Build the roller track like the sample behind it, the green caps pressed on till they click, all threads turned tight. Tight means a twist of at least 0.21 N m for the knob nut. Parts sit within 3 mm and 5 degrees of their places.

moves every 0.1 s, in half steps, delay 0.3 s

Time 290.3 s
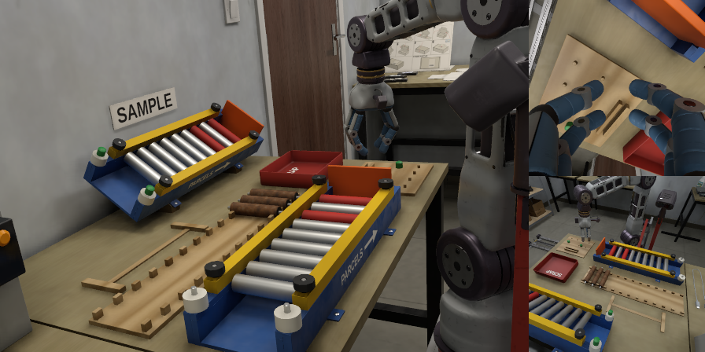C518 R556582547499600509400499495026t519479647i518521647m482521646r482479647e587505452

R515542526502508499500
R504524507
R501510502
hold
hold
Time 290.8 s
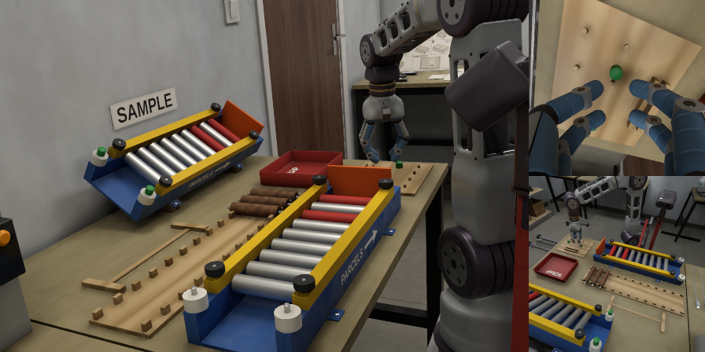C518 R564592558501600509401500510026t519479647i518521647m482521646r482479647e584505464

R499514498
R497528499
R497536499
R500536500
R500532500
R500526500t500502500i500498500m500499501r500502500
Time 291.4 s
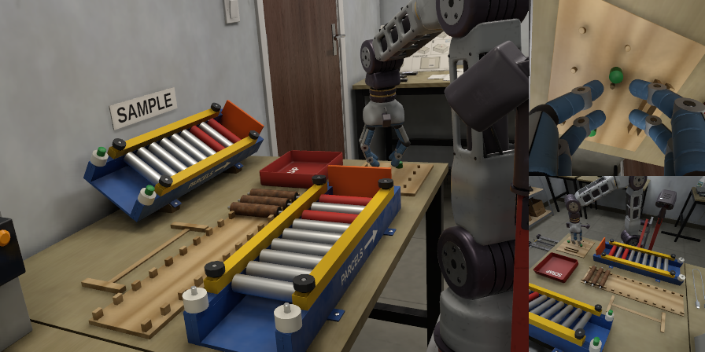C518 R564596558501600509400500510026t519479647i518521647m482521646r482479647e583505465

R500516500t500506500i500495500m500496501r500505500
R500510500r500505500
Rt500506500i500495500m500494500r500505500
Rt500502500i500498500m500497500
Rt500505498i500494498m500494498r500505498
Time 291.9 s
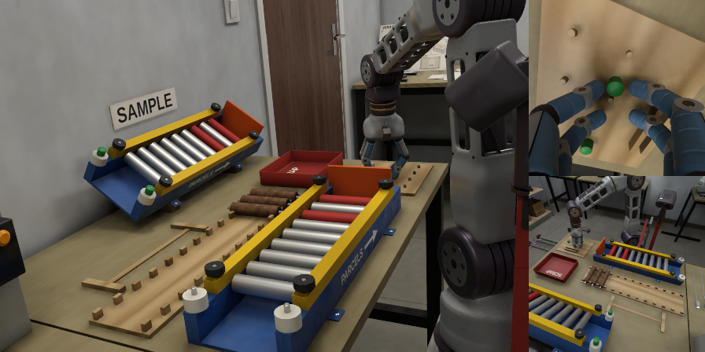C518 R564602558501600509400500510019t519483647i518518647m482519647r482482647e583505467

Rt500508497i500489496m500490496r500509496
R500498500t500509496i500486495m500488495r500512495
R500480500i500487495
R499458496t500510496i500486495m500494498r500506498
R491432480500498500500
